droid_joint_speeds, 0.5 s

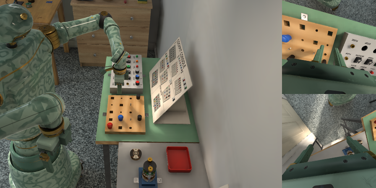R joints 147 59 -120 111 -103 116 -172, 424 -308 259, 0 0 -100, 0 100 0, 110. L joints 105 56 -104 117 119 -98 107, 438 255 65, -1 1 -100, -28 96 2, 33. Torso joints 297. Base. Camera 763 -707 969, -15 72 -68, 96 26 5

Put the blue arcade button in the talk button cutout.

[0.00, 0.00, 0.00, 0.00, 0.00, 0.00, 0.00, 0.00, -0.04, -0.76, 0.03, -0.50, 0.07, 0.06, 0.23, 0.70, 0.000, 0.000, 0.000, 0.000]
